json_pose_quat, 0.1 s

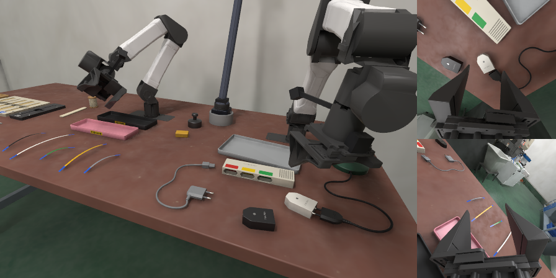R 305 -288 960, 80 53 -30, 56 -47 68, 75. L 413 317 906, -6 -12 -99, -52 85 -7, 67. Camera 869 266 1135, -85 -31 -42, -36 93 4
{"right": {"position": [0.305, -0.288, 0.960], "rotation": [0.061, 0.623, 0.509, 0.590], "gripper": 0.075}, "left": {"position": [0.413, 0.317, 0.906], "rotation": [0.048, 0.269, -0.961, 0.050], "gripper": 0.067}}

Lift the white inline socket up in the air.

{"right": {"position": [0.312, -0.276, 0.965], "rotation": [0.076, 0.579, 0.563, 0.585]}, "left": {"position": [0.418, 0.321, 0.903], "rotation": [0.056, 0.323, -0.943, 0.064]}}
